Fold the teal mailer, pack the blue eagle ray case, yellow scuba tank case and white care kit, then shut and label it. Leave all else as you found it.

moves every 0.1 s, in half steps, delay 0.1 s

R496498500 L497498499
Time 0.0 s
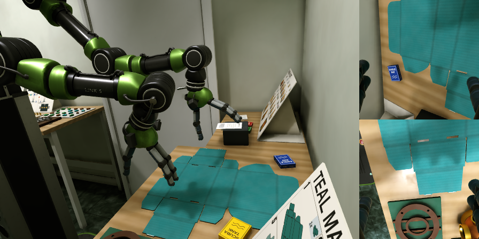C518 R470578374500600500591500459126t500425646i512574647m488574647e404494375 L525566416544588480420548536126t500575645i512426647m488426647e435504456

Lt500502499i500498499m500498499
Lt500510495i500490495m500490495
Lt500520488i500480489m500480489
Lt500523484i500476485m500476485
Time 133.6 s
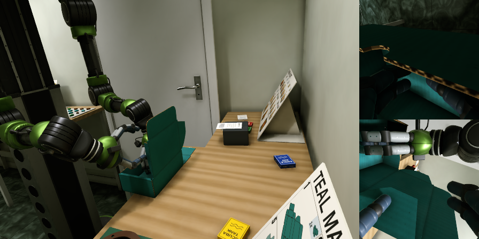C518 R460569408556521580478411539075t500453646i512546647m488546647e351542415 L463606427497580440552552568019t500518645i512482647m488482647e399542513

R561506506
R539504499
hold
Rt500499500
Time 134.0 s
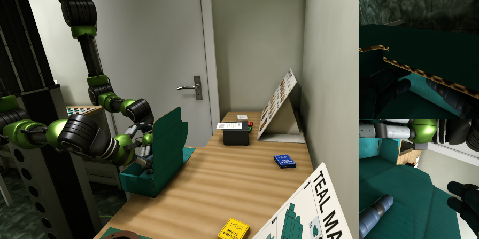C518 R469569409555521581478410539073t500456646i512546647m488546647e359541411 L463606427497580440552552568019t500518645i512482647m488482647e398542513

Rt500498500
hold
R504502500t500497500
hold
R497502499t500497499
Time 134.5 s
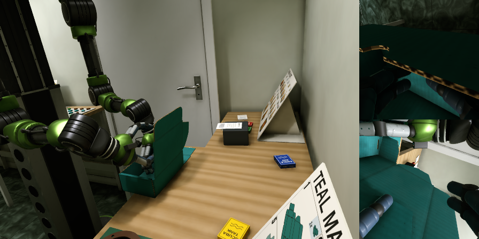C518 R469569409556521580478411539074t500455646i512546647m488546647e359541411 L463606427497580440552553567019t500518645i512482647m488482647e399542513

R465500493t500496499
R431498482
R414500457
R422502440 L497524504
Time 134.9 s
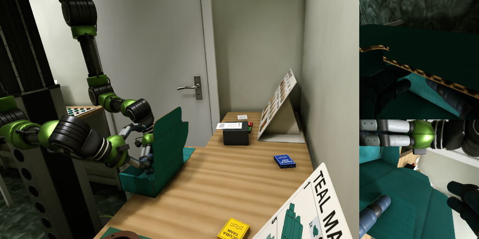C518 R460569406556521580478411539077t500452645i512546647m488546647e353542414 L463606427497580440552553567019t500518645i512482647m488482647e399542513

R451504446t500500501
Rt500501501
Lt500533504
R502502499
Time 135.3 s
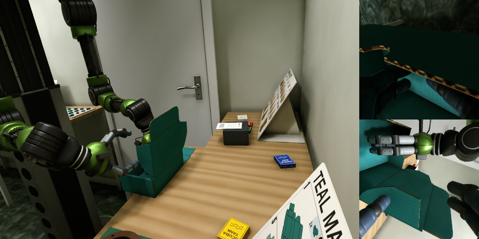C518 R454569399556521580478411539077t500452646i512546647m488546647e351542415 L463606427497580440552552567019t500518645i512482647m488482647e398542513

Rt500501500
hold
hold
R466498481503500505500 L496504502t500532504
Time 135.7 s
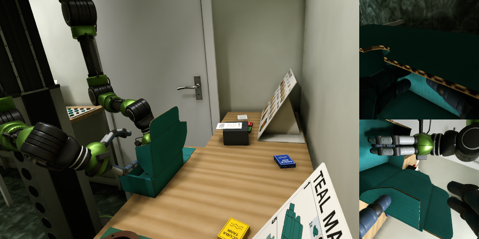C518 R454569399556521580478411539076t500453646i512546647m488546647e352542415 L463606427497580440552552567019t500518645i512482647m488482647e398542513

R439500470503500512500t500504500i500496500m500496500 L496484502
R443510497494504519500t500502500i500498500m500498500 L496466500
R476524543480506523500t500506500i500495500m500495500 L496450502500500500500t500525502
R507534583470508526500i500495500m500495500 L496428502t500514500
